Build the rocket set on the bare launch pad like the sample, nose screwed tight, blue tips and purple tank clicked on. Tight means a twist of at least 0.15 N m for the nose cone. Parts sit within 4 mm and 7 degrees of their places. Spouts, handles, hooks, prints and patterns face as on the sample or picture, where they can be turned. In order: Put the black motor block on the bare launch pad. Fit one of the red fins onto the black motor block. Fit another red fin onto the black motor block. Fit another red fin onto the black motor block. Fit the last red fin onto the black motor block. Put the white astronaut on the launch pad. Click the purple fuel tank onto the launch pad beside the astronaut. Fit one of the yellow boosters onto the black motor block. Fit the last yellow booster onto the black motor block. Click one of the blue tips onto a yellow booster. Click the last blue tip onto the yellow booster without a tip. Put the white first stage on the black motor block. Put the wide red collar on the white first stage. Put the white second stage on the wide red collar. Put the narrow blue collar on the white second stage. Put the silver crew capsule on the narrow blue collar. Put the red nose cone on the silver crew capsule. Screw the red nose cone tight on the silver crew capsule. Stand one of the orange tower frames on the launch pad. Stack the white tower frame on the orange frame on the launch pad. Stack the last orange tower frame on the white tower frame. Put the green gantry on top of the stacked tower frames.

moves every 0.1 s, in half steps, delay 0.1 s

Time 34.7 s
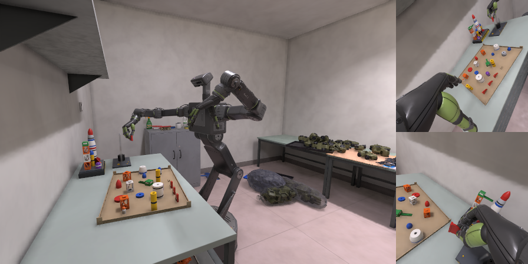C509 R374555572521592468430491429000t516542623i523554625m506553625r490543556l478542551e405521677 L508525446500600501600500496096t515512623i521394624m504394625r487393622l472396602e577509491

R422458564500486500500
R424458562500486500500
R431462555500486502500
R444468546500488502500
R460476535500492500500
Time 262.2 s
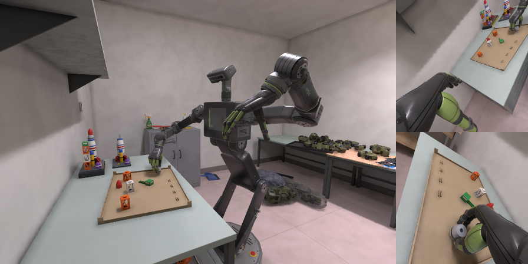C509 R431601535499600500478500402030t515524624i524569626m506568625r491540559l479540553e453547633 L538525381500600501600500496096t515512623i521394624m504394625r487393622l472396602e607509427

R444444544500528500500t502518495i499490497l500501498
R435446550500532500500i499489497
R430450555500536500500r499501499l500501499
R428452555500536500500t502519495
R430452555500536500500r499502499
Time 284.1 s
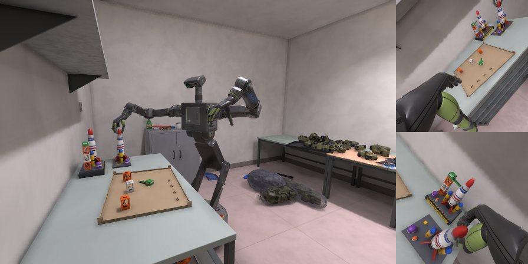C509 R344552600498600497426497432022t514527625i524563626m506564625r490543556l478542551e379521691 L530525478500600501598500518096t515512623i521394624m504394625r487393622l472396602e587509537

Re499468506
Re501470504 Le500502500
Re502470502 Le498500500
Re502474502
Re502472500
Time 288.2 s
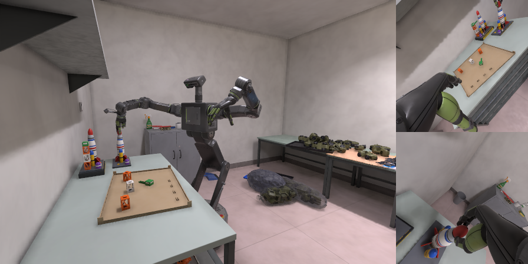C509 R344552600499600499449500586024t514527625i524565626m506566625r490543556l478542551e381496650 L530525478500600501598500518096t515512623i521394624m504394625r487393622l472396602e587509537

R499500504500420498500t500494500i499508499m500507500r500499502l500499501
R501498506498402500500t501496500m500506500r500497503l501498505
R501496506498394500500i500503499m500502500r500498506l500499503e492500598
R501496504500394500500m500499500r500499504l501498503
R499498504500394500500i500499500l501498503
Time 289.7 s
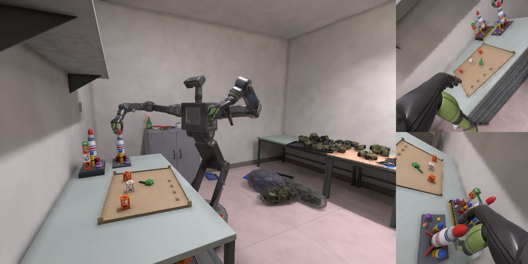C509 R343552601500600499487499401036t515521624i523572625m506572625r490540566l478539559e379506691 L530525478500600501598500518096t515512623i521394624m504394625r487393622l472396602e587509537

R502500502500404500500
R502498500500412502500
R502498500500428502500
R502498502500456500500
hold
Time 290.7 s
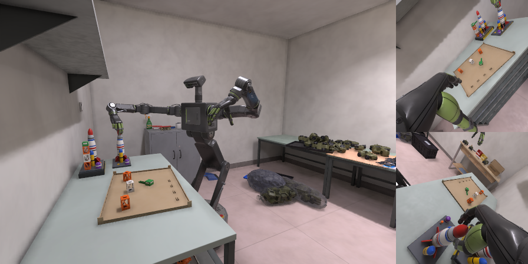C509 R343553601500600499567499426034t515522624i523571625m506571625r490540566l478539559e376511668 L530525478500600501598500518096t515512623i521394624m504394625r487393622l472396602e588509537

R502498502500552500500t500505500i500495500m500496500
R501498504500576500500t501500500i500495500m500496500
R503498505500590500500t501499500i501500500m500496500e511488584
R503498505498590500500t501502500i500499500m501500500
R502498502498586500500t501508498i499497499m500498499r500500499
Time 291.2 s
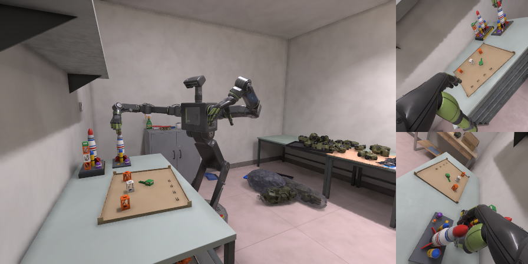C509 R343553601499600500519500402026t515525625i524566626m506566625r490540566l478539559e378510685 L530525478500600501598500518096t515512623i521394624m504394625r487393622l472396602e588509537

R500500502500584500500t501512497i499494499m500495498r500500497l501501498
R500498502500580500500t502514496i499493498m500492497
R500498502498580500500r500500497l501501497
R500498502498584500500t501513497r500500497
R502498502500586500500l500500498
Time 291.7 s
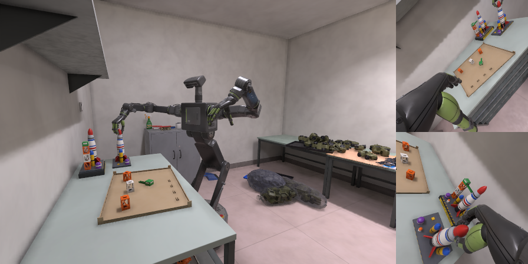C509 R344553601500600499444499417023t515528624i524565625m507566625r491540563l479540557e380508694 L530525478500600501598500518096t515512623i521394624m504394625r487393622l472396602e587509537

R500498502500592500500r499500497l500500498e491478453
R500498502500596500500
R500498502500600500500t502513497r500501497l500501498
R500498500500600500500
R500498502500600500500m499493498r500501498l500501498e499484406
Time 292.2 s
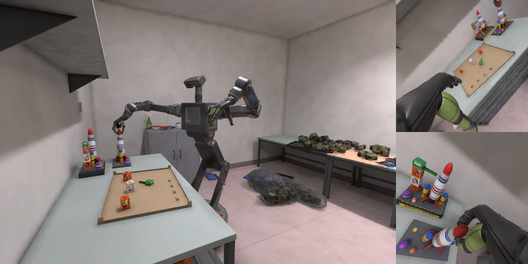C509 R344553601500600499400500490023t514528624i524565625m507566625r490540559l479540554e378503680 L530525478500600501598500518096t515512623i521394624m504394625r487393622l472396602e587509537

R500498502500598500500
R502498502500586500500
R502498502500570500500r500501499l500501499e510488431
R502498502500542500500
R502498502500516500500
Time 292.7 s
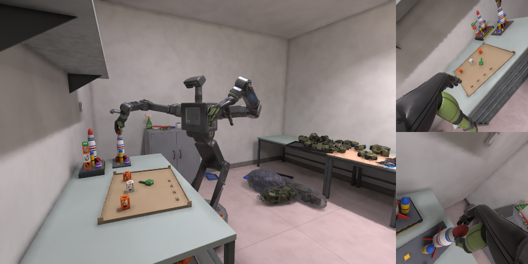C509 R344553600500600499427501568023t515528624i524565625m506566626r490541557l478541552e378501658 L530525478500600501598500518096t515512623i521394624m504394625r487393622l472396602e588509537

hold
hold
R499498504500498500500t502511498m500494498r499501499
R499498504500494500500t501504499i500498499m500497499r500501500
R499498504500474500500t500499500i500501500m500501500r500499500e498492520
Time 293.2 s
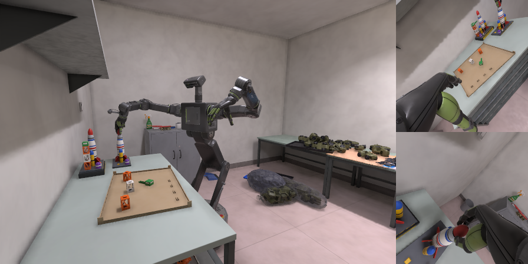C509 R344553600500600499431501573023t515528625i524566625m506566626r490542556l478542551e379500656 L530525478500600501598500518096t515512623i521394624m504394625r487393622l472396602e588509538

R499498504500448500500t500497500i500503500m500503500r500499500
R499498504500426500500t499496500i500505500m500505500
R499498506500410500500t500495500i500505500m500505500r500499502l501498502
R499498506498402500500m500503500r500499506l500499503e498508587
R501498504498400500500t500498500r500500505l500498506
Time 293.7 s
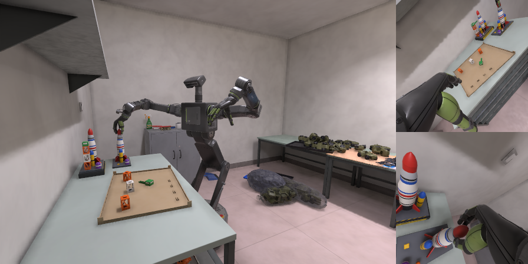C509 R344553600500600499404500527033t515523625i524571625m506571626r490541557l478541551e378500670 L530525478500600501598500518096t515512623i521394624m504394625r487393622l472396602e588509538

R502498502500402500500r500500503l500499504
R499500504500402500500r500500502
R499500504498406500500r500500502l501500502e511516557
R499500504498412500500r500500502
R500498502500416500500r500500502l500500502
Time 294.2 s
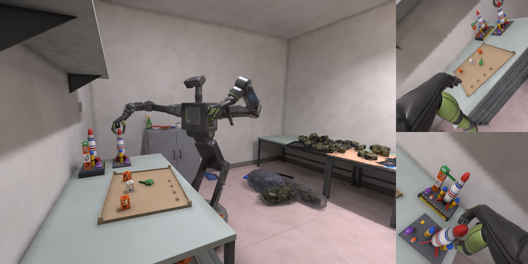C509 R344553601500600500421499438036t515521625i524572625m506572626r490541563l478540557e380504691 L530525478500600501598500518096t515512623i521394624m504394625r487393622l472396602e587509537

R498498502500420500500r500500502
R498498502500422498500
R500498502500420500500
R500498502498416500500r500499501e486526456
R500498502500410500500
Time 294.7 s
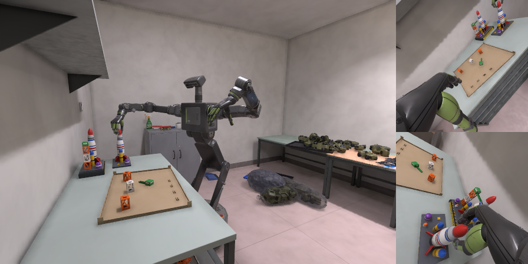C509 R343553601500600500487500401036t515521625i524572625m506572626r490541565l478540559e379508691 L530525478500600501598500518096t515512623i521394624m504394625r487393622l472396602e587509537

R502500502500406500500
R502496500498414500500
R502498500500430500500
R502498502500456502500
hold
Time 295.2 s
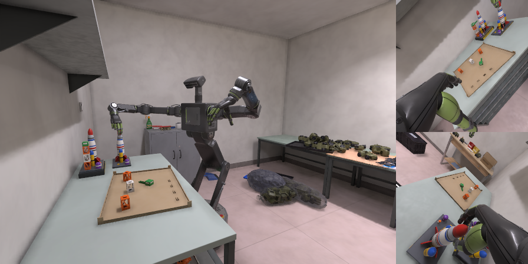C509 R343553601500600499561499421036t515521625i524572625m506572626r490540566l478540559e376512671 L530525478500600501598500518096t515512623i521394624m504394625r487393622l472396602e587509537

R501498506500498500500
hold
Rt500505500i499496500m500496500
R500500500t500506500i499495500m500494500
R502500498502504500500t500506500i500495500m500494500
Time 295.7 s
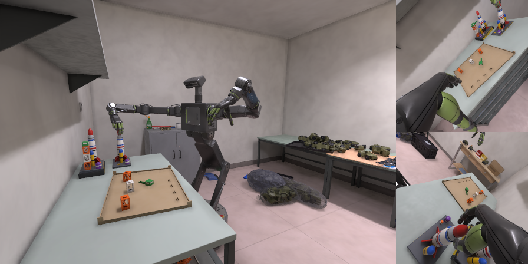C509 R343553601500600499567499426032t515524625i524570625m506570626r490540566l478540559e376512668 L530525478500600501598500518096t515512623i521394624m504394625r487393622l472396602e587509537

R502500500502522500500t500505500i500495500m500494500
R502498502500546500500t500501500i500495500m500494500
R501498504498570500500t500502499i500499500m500499499e504498580
R501498506500588500500t502507498i500498499m500498498r500500499
R501500504500592502500t502513497i499496499m500496498r500500497l501500498
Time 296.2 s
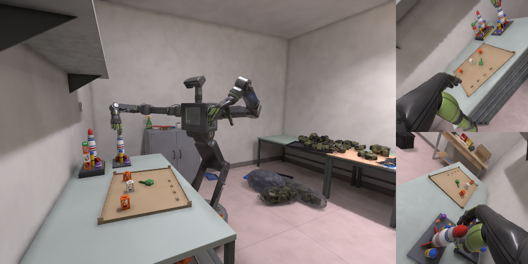C509 R343553600500600500540500408025t514525625i524566626m506565626r490540566l478540559e377512679 L530525478500600501598500518096t515512623i521394624m504394625r487393622l472396602e588509538

R502500502498588502500t502515496i499493498m500492497
R502498502498584500500r500500497l501501497
R502498500498582500500t503513497r500500497e508484522
R502498500500584500500r500500497l500500498
R502498500500586500500r500500497l500500498
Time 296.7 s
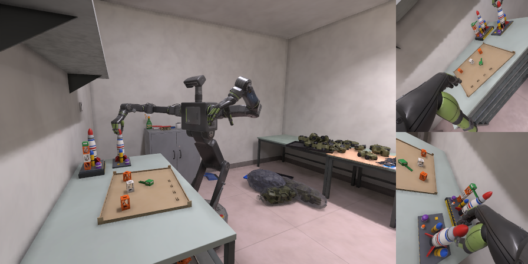C509 R343553601500600499459499409023t514528624i524566625m506565625r490540562l479540556e380509694 L530525478500600501598500518096t515512623i521394624m504394625r487393622l472396602e588509537

R502498500500586500500
R502498500500590500500r500501497l500501498
R502498500500596500500
R502498500500600500500e489480422
R502498500500600500500r499501499l500501498
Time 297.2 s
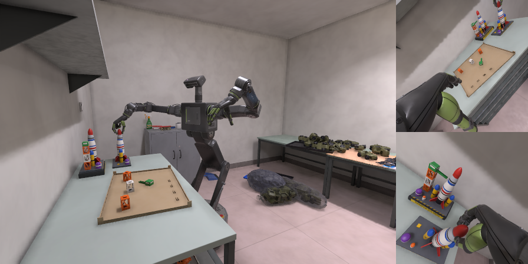C509 R344553601500600498405500470023t514528624i524566625m506565625r490541558l478541553e378507685 L530525478500600501598500518096t515512623i521394624m504394625r487393622l472396602e587509537

R502498498502600500500
R500498498502600498500e502494400
R500498500500590498500r500501499
R502498500502574500500e511486427
R502498500502546500500
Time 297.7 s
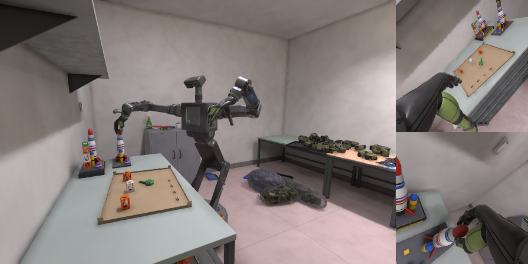C509 R344553601500600498418501557023t514527624i524565625m506565625r490542557l478542551e377504662 L530525478500600501598500518096t515512623i521394624m504394625r487393622l472396602e587509537

R502498500500518498500
hold
hold
R500498502t504512497r500501499e503488495
R500498502500494500500t502505499i499497499m500497499e503482496
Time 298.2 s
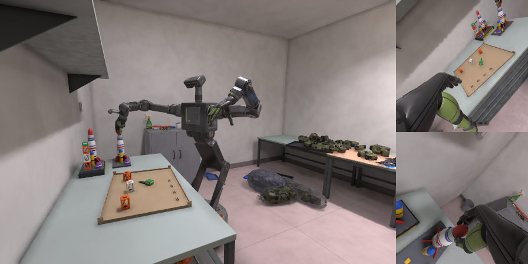C509 R344553601499600499431500573023t514528624i524565625m506565626r490542556l478542551e378502657 L530525478500600501598500518096t515512623i521394624m504394625r487393622l472396602e588509537

R500496502500474500500t500499500i500501500m500501500r500499500e500482518
R500498502500450498500t500498500i500503500m500503500r500499500
R499498504500426498500t500496500i500504500m500505500
R499498504500408498500t500495500i500505500m500506500r500500503l500499501
R501498504500402500500m500504500r500499503l501498505
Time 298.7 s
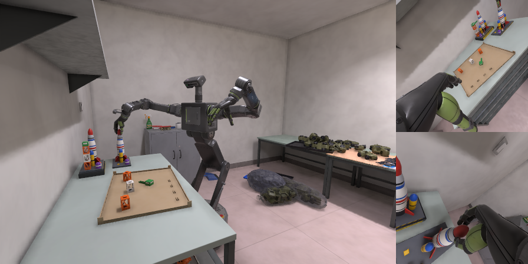C509 R344553600500600499410500544029t514525624i524569625m506569626r490542556l478542551e378499666 L530525477500600501598500518096t515512623i521394624m504394625r487393622l472396602e588509537

R501498504500402500500t501498500r500499507l500499504
R501498504500402500500l501498504
R499500504498402500500r500500503l501498503
R499500504498406498500r500500502l501499503e511516557
R499498504500412498500m500499500r500500502
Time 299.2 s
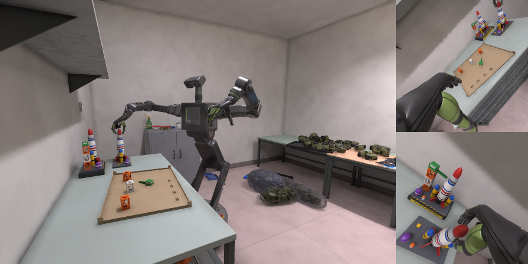C509 R344553601500600499412499453036t515521624i524572625m506573626r490540563l479539557e379505689 L530525478499600501598500518096t515512623i521394624m504394625r487393622l472396602e588509537

R497498504500416500500r500500502
R498500502498420500500l500500501
R500498502498420500500r500500501l500500501
R500498502500418500500
R500498502500418500500
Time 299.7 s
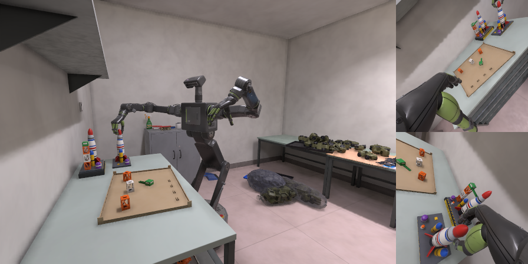C509 R343553601500600499472499404036t515521624i524572625m506572626r490540566l479539559e380508693 L530525478500600501598500518096t515512623i521394624m504394625r487393622l472396602e587509537

R502498502500412500500
R502498502500404500500
R502498500498414500500
R502498500498430500500
R502498502500456502500
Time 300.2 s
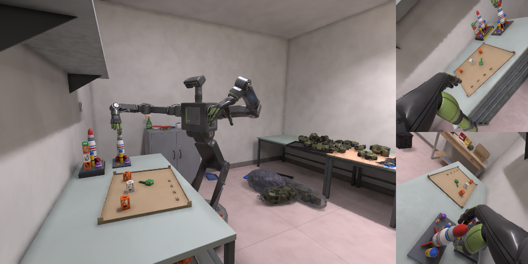C509 R343553601500600499551499414036t515521624i524572625m506572626r490540566l479539559e376511675 L530525478500600501598500518096t515512623i521394624m504394625r487393622l472396602e587509537

hold
hold
hold
Rt500504500i500496500m500496500
R500500500500506500500t500505500i500495500m500494500
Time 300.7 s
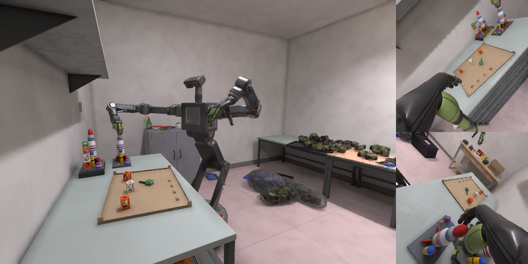C509 R343553601500600499567499426035t515521624i524572625m506572626r490540566l479539559e376511669 L530525478500600501598500518096t515512623i521394624m504394625r487393622l472396602e588509537

R502500500500526500500t500505500i500495500m500494500
R502498502500552500500t500504500i500495500m500494500
R501498504500576500500t500499500i500495500m500494500
R501498504500590500500t501501500i499499500m500498499
R501498504500590500500t501507498i499498499m500497498r500500499l500500499
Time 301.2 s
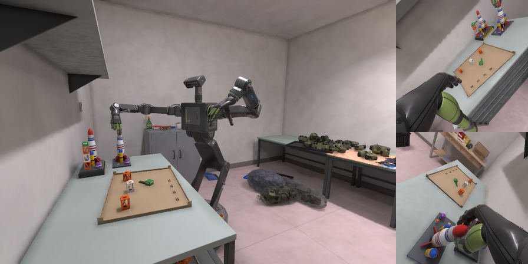C509 R343553600500600500536500407025t514525625i524566626m506564626r490540566l479539559e377511681 L530525478500600501598500518096t515512623i521394624m504394625r487393622l472396602e588509537

R501498504498586500500t502513497i499496498m500495497r500500497l500500497e512486551
R502498502498584500500t502514497i499494498m500492497l501500497
R502498502500582500500r500500497
R502498502500584500500r500500497l501501497
R502498502500586500500
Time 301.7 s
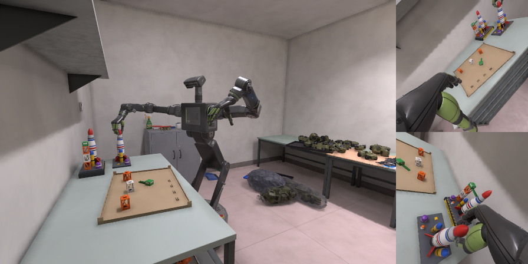C509 R344553601500600500450500414023t515527624i524566625m506565626r490540562l479539556e380509694 L530525478500600501598500518096t515512623i521394624m504394625r487393622l472396602e587509537

R502498500500588500500r500500497l500500498
R502498500500592500500r500500497l500500498
R502498500500596500500e489478434
R502498500500600500500
R502498500500600500500t501512497r500501498l500501499
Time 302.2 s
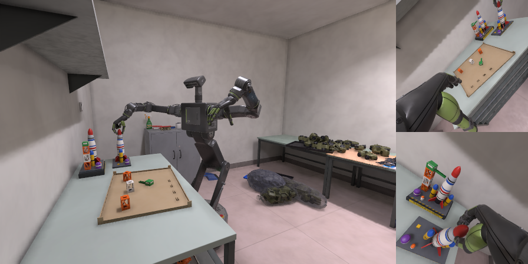C509 R344553601500600498404500473023t515527624i524566625m506565626r490540558l479540553e378506685 L530525478500600501598500518096t515512623i521394624m504394625r487393622l472396602e587509537

R502498500502600500500
R502498500502598500500e504490403
R502498500500586498500t502512497r499501499l500501499
R502498500500568498500e511486435
R502498502500540498500
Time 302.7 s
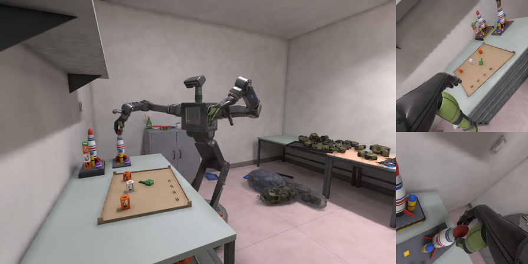C509 R344553600499600498419500559023t514527624i524565625m506566626r490541557l478541551e378503662 L530525478500600501598500518096t515512623i521394624m504394625r487393622l472396602e588509537

R502496502500516500500t503512497m499491496r500502499
hold
R502498500500500498500
hold
Rt502510498i499495499m500493498
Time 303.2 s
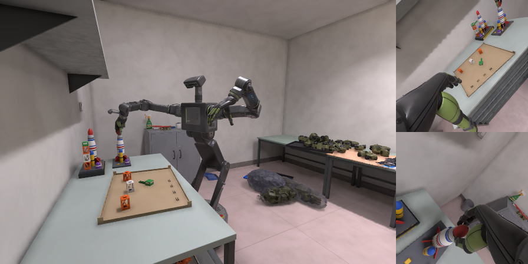C509 R344553600499600498432501573023t515527624i524566625m506565626r490543556l478541551e379502657 L530525478500600501598500518096t515512623i521394624m504394625r487393622l472396602e588509537

R502496502t501504499i500498499m500497499e502490498
R500496502500496500500t500499500i500501500m500501500e502486498
R500498502500476500500t500497500i500503500m500503500e501484516
R499498504500452500500t500495500i500505500m500504500
R501498506500428500500t500495500i500505500m500506499r500499502l501498502
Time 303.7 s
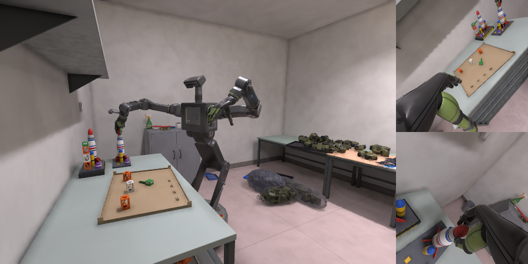C509 R344553600500600499426501567027t515526624i524567625m505568626r490543556l478541551e379499658 L530525478500600501598500518096t515512623i521394624m504394625r487393622l472396602e588509537

R501498506500410500500t500497500i500503500m501504499r500498506l501498505
R499500506500402500500r500498504l500499504
R499500504500402500500r500497504l500499503
R499498504500402500500m500499500r500498504l500500502
R500498502498402500500e509518573
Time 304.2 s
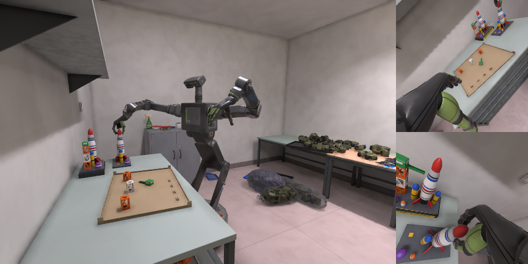C509 R344553601500600499400500491036t514521624i524572625m506573625r490541561l478539555e378502680 L530525478499600501598500518096t515512623i521394624m504394625r487393622l472396602e587509537

R500500502498406498500l500500502
R499498504500412500500r500500502
R499500504500416500500l500500502
R498498502498420500500r500501501l501500502
R497498504498420500500r500501501
